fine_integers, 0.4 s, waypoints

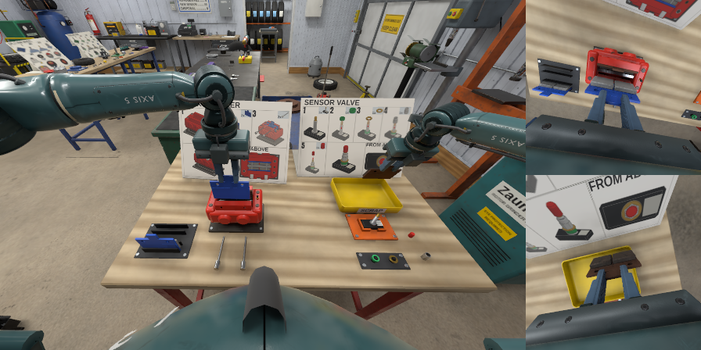R 563 -405 1032, 33 -2 -94, -3 -100 1, 26. L 440 87 1102, 0 1 -100, -2 -100 -1, 25. Base. Camera 113 0 1412, 73 0 -68, 1 -100 0
56339,-40465,103231,30791,-366,5226,2567,43962,8705,110229,-31363,349,76,2541,0,0,0

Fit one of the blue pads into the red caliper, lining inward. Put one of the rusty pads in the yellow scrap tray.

55847,-39140,100043,30553,-164,6699,2045,44408,8389,109529,-31365,77,352,0,-18,-3,1
